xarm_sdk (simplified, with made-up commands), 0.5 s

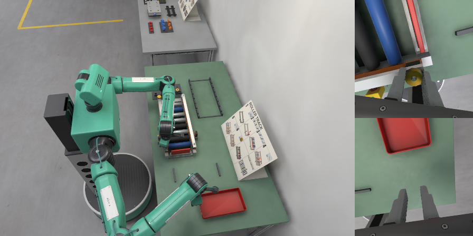R 489 -479 192, 0 0 -100, -2 -100 0, 22. L 409 -107 102, 0 0 -100, -45 -89 0, 27. Base. Camera 312 -827 1350, 13 59 -80, 98 -18 3
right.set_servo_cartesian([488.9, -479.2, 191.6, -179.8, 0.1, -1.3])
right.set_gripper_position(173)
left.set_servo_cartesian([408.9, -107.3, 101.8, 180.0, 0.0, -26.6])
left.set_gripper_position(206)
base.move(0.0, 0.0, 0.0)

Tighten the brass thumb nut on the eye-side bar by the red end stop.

right.set_servo_cartesian([488.9, -479.3, 191.5, -179.8, 0.1, -1.3])
left.set_servo_cartesian([409.2, -107.6, 101.0, 179.9, 0.2, -65.8])
left.set_gripper_position(1)
base.move(0.0, -0.1, 0.0)
